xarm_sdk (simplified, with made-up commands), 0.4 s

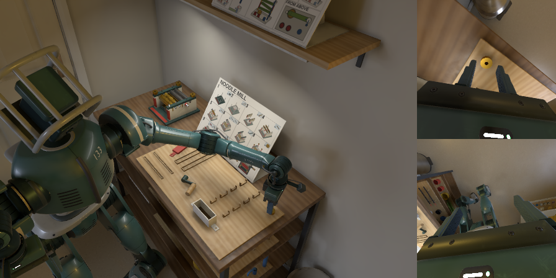R 281 -266 1114, -1 0 -100, -26 -97 0, 110. L 534 460 852, 0 -1 -100, 12 -99 1, 43. Base. Camera 821 -293 1854, -47 59 -65, 79 62 0
right.set_servo_cartesian([281.3, -265.8, 1114.1, 180.0, 0.3, -14.9])
right.set_gripper_position(850)
left.set_servo_cartesian([533.8, 460.4, 852.1, 179.6, 0.1, 7.0])
left.set_gripper_position(334)
base.move(0.0, 0.0, 0.0)

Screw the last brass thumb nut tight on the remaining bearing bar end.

right.set_servo_cartesian([281.2, -265.8, 1114.2, 180.0, 0.3, -14.9])
left.set_servo_cartesian([535.1, 461.2, 850.6, 179.8, -0.3, 8.0])
